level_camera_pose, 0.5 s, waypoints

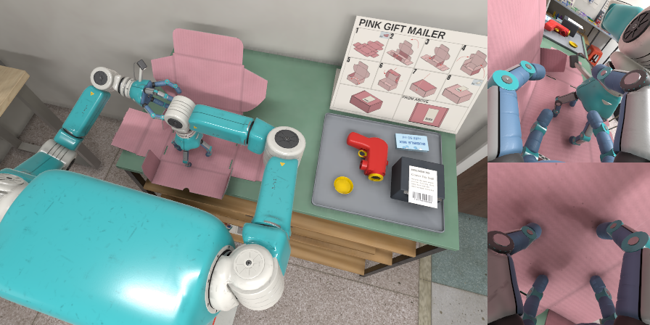R -182 887 480, 0 100 1, -23 0 -97, 80, tips 0 -47 123, 47 0 123, 0 47 123, -46 0 124. L -232 761 576, 94 17 -30, 7 -95 -30, 65, tips 0 41 123, 41 0 123, 0 -37 123, -41 0 123. Base. Camera 1723, -2 90 44, 100 2 0
R454722370500600501477500403080t500500500i500500500m500500500r500500500 L442690394594517470507405470065t500500500i500500500m500500500r500500500 B500500500

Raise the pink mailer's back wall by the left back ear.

R455725370499600501477500403084i503500501m500504501r493500500 L440696386597510477497412453080m500483499r499500500
